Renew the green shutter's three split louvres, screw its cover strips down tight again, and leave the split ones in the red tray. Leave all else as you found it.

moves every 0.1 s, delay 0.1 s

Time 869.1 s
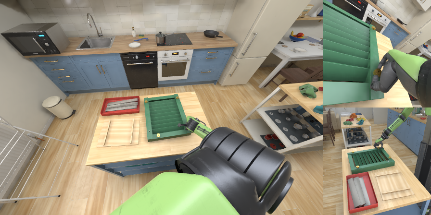C552 R552687355500600500525500597015t520527606i517569608m506544571r490541564e587611276 E465552

hold
Rt501500500
Rt500499500m500500502r500500501
Rt499498500i500501499m500499503r500499502
Rt498498500r500499502
Rt499505500i500494499
Rt500505500i500495500
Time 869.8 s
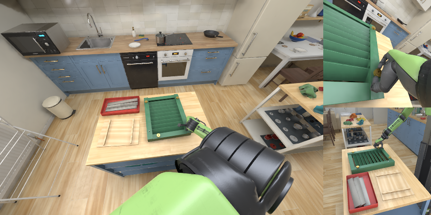C552 R552687355500600500525500597017t518525606i517569608m506543574r490540566e587611275 E465552

Ri500495500
Rt500499500i500499500
Rt500499499i501498499m500500499r500500499
Rt500501499i501496498m500500497r500500497
hold
Rt500501500i500497499m500500497r500500497
Rm500500497r500500497
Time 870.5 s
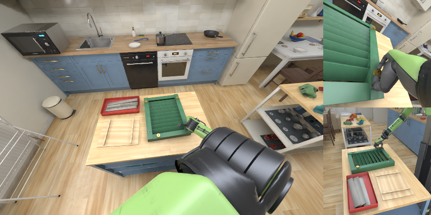C552 R552687355500600500525500597011t518528606i518565607m507543571r490540563e587611275 E465552

Rm500500497r500501498
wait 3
Rr500500499
Rt500501499i501496499m500501499
Rt500502499m500501498r500501498
Rm500501498
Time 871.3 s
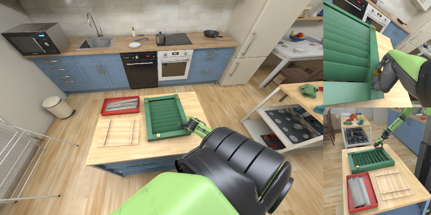C552 R552687355500600500525500597011t518529606i518565608m507544567r490542559e587611275 E465552

Rm500500498r500501498
hold
Rm500500499
Rm500500499
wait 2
Rt500503499i500498499m500500501r500500501
Rt500498500i500504500m500500503r500500502
Rt499497500i501505500r500499503
Rt495498500i505503500m500500503
